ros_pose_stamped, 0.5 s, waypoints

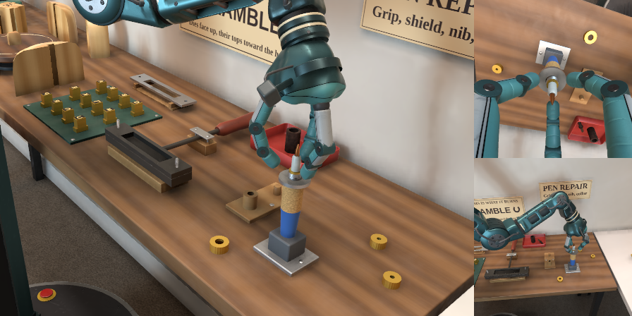R 567 -127 164, 0 0 -100, -64 77 0, 40, tips 0 -28 152, 24 14 153, -24 14 152. Base. Camera 622 -767 507, -18 86 -48, 97 23 5
pose: {position: {x: 0.5666, y: -0.1273, z: 0.1641}, orientation: {x: 0.342, y: -0.940, z: 0.001, w: 0.003}}
gripper: {position: 0.0398}
thumb: {thumb_x: 0.0000, thumb_y: -0.0283, thumb_z: 0.1523}
index: {index_x: 0.0244, index_y: 0.0141, index_z: 0.1527}
middle: {middle_x: -0.0244, middle_y: 0.0141, middle_z: 0.1524}
base: {forward: 0.0000, left: 0.0000, turn_left: 0.000}

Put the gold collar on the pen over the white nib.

pose: {position: {x: 0.5587, y: -0.1285, z: 0.2165}, orientation: {x: 0.342, y: -0.940, z: 0.001, w: 0.003}}
gripper: {position: 0.0400}
thumb: {thumb_x: 0.0000, thumb_y: -0.0279, thumb_z: 0.1520}
index: {index_x: 0.0245, index_y: 0.0142, index_z: 0.1527}
middle: {middle_x: -0.0253, middle_y: 0.0143, middle_z: 0.1521}
